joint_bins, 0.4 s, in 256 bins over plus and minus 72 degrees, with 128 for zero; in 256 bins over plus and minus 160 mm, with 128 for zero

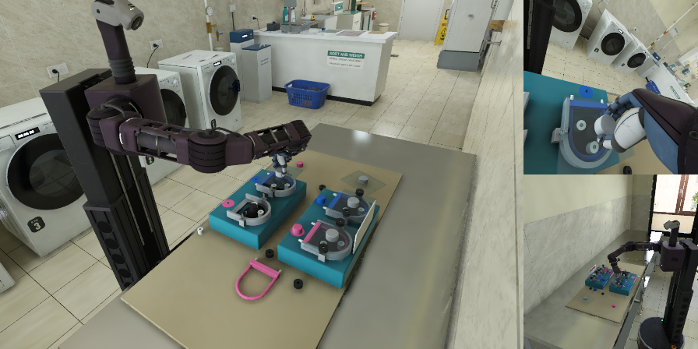R joints 87 20 -95 67 126 -73 -79, 512 7 138, 0 1 -100, -46 89 1, 27, tips 12 18 104, 20 58 105, 5 58 105, -9 36 48, -18 34 44. Torso joints 738. Base. Camera 605 -854 691, -15 82 -55, 99 15 -5

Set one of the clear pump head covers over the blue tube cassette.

128 129 128 130 128 128 129 39 128 128 128 128 128 128 128 128 128 128 128 128 128 128 128 128 128 128 128
